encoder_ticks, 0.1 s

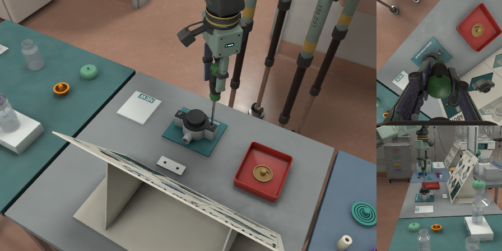R joints 29 114 -77 97 -63 99 98, 655 200 217, -2 1 -100, 42 91 0, 31. Torso joints 618. Camera 1087 562 734, -44 -46 -77, -74 68 2
2383,3348,1175,3157,1333,3171,3160,31,618

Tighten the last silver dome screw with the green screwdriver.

2389,3350,1171,3164,1333,3158,3500,21,618
